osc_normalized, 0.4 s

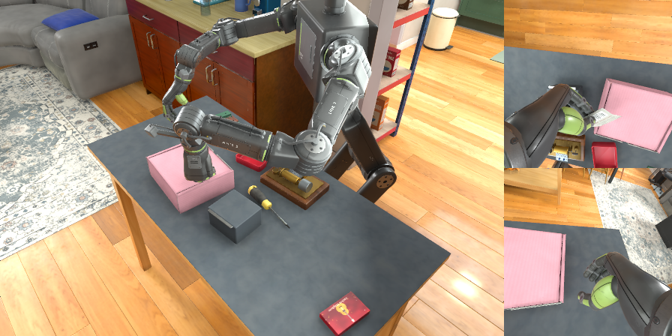R 535 -33 148, -25 20 -95, 96 -6 -26, 30, tips 15 24 125, 21 70 125, 3 70 125, -12 70 122, -27 72 109. L 493 291 186, -19 -74 -65, -16 -63 76, 0, tips 15 -39 124, 22 -50 125, 5 -52 125, -12 -47 122, -27 -49 109. Base. Camera 481 1151 898, -13 -75 -65, -98 18 -1

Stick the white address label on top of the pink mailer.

[-0.053, 0.319, -0.041, -0.011, -0.012, 0.234, 0.37, 0.000, 0.000, 0.000, 0.000, 0.000, 0.000, 0.000, 0.000, 0.000, 0.000, 0.000, 0.000, 0.000, 0.000, 0.000, 0.065, -0.502, 0.003, 0.011, -0.002, 0.707, 1.00, 0.007, 0.006, 0.004, 0.000, 0.000, 0.000, 0.005, 0.010, -0.004, 0.000, 0.000, 0.000, 0.000, 0.000, 0.000, 0.000, 0.000, 0.000]
